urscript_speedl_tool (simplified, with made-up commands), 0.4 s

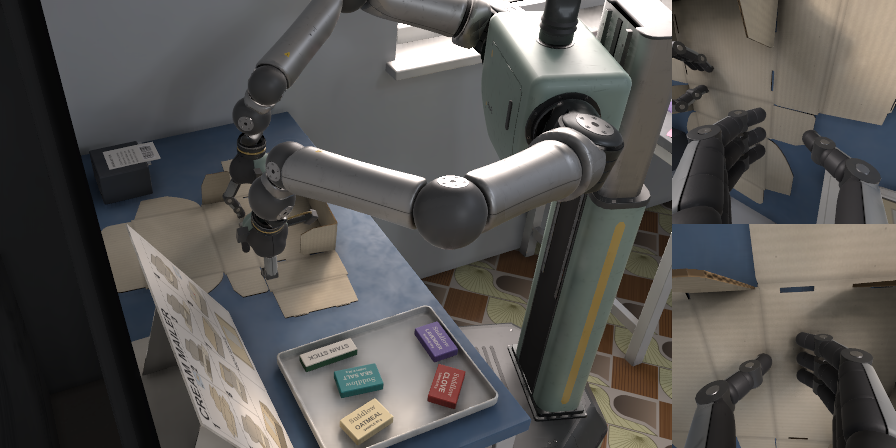R -171 999 1299, -6 100 -2, 93 6 36, 26, tips 0 -22 145, 23 22 147, 0 22 147, -23 21 147. L -128 944 1079, -14 91 40, 31 42 -85, 39, tips 0 30 145, 23 -28 147, 0 -28 147, -23 -28 147. Base. Camera 1820, 1 62 78, 100 -1 0

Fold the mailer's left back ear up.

right: speedl(in_tool([0.000, 0.000, 0.011, 0.00, 0.00, 0.00]), a=5)
right: rq_move(189)
right: set_thumb([0.000, 0.000, 0.000])
right: set_index([0.000, 0.000, 0.000])
right: set_middle([0.000, 0.000, 0.000])
right: set_ring([0.000, 0.000, 0.000])
left: speedl(in_tool([-0.034, 0.061, 0.092, -0.03, 0.01, 0.02]), a=5)
left: rq_move(175)
left: set_thumb([0.000, 0.000, 0.000])
left: set_index([0.000, 0.000, 0.000])
left: set_middle([0.000, 0.000, 0.000])
left: set_ring([0.000, 0.000, 0.000])
set_base([0.000, 0.000, 0.000])
